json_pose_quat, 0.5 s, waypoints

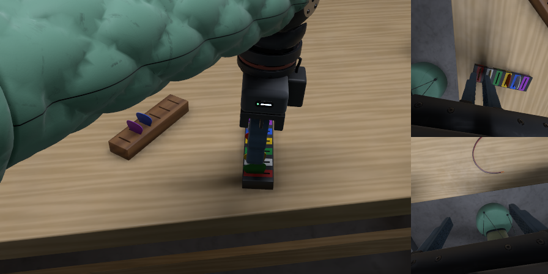R 638 71 218, 0 0 -100, 0 -100 0, 110. L 711 387 57, 2 6 -100, 96 -29 0, 13. Camera 250 529 463, 77 -13 -63, -19 -98 -3
{"right": {"position": [0.638, 0.071, 0.218], "rotation": [0.001, 1.000, 0.000, -0.001], "gripper": 0.110}, "left": {"position": [0.711, 0.387, 0.057], "rotation": [0.019, -0.802, -0.596, -0.025], "gripper": 0.013}}

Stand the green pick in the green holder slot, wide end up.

{"right": {"position": [0.638, 0.071, 0.217]}, "left": {"position": [0.711, 0.388, 0.036], "rotation": [0.019, -0.800, -0.599, -0.024]}}
